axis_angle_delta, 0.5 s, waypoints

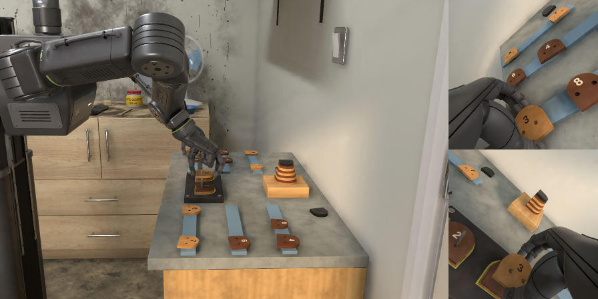R 440 -50 66, -1 0 -100, 100 0 -1, 42, tips 13 11 104, 20 65 105, 5 65 105, -8 36 47, -18 35 43. L 402 320 17, 0 -1 -100, -99 -15 0, 48, tips 13 -6 105, 20 -67 105, 5 -67 106, -8 -34 55, -18 -33 50. Base. Camera 439 -1103 423, 5 96 -27, 100 -4 2

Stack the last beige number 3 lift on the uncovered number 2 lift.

right position: 0.0 0.0 -2.8; gripper: 2.7; thumb: 0.1 1.3 -0.2; index: -0.1 -0.7 -0.1; middle: 0.0 -0.6 -0.2; ring: 0.0 -0.1 0.0; little: 0.0 0.0 0.0
left position: 0.0 0.0 0.0; gripper: 3.0; thumb: 0.0 -0.5 0.0; index: 0.0 0.5 0.0; middle: 0.0 0.6 -0.1; little: 0.0 0.0 0.0
base: 0.0 0.0 0.0
